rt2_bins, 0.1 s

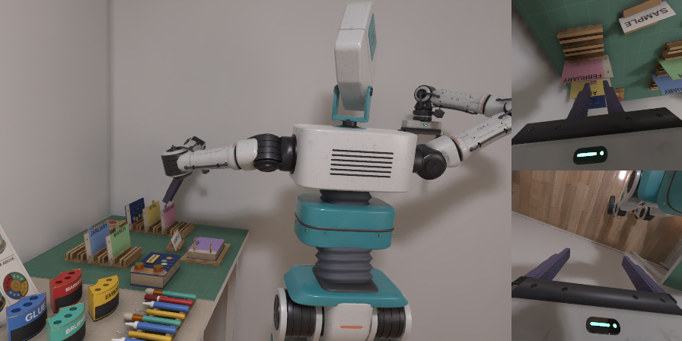R 285 -335 375, 0 0 -100, 0 100 0, 128. L 504 591 151, 11 43 -90, -97 24 -1, 31. Base. Camera -1027 360 561, 98 -8 -17, -7 -100 6

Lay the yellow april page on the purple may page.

0 128 128 128 128 128 128 0 137 135 130 142 125 128 193 128 128 128
